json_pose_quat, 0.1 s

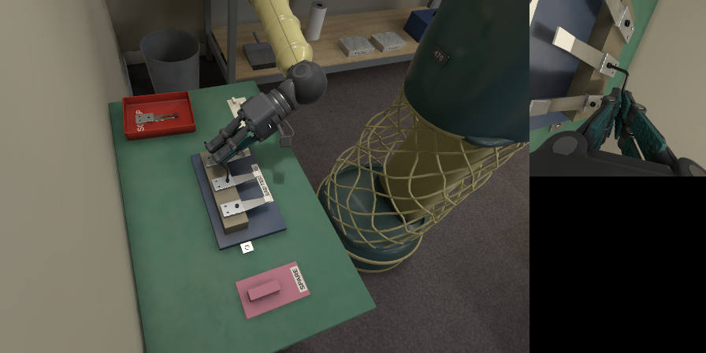R 804 113 95, 85 22 -48, 46 15 88, 3. Camera 891 522 605, -26 -52 -81, -95 30 11
{"arm": {"position": [0.804, 0.113, 0.095], "rotation": [0.321, 0.515, 0.689, 0.397], "gripper": 0.003}}

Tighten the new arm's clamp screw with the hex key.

{"arm": {"position": [0.794, 0.113, 0.095], "rotation": [0.350, 0.576, 0.641, 0.367], "gripper": 0.000}}
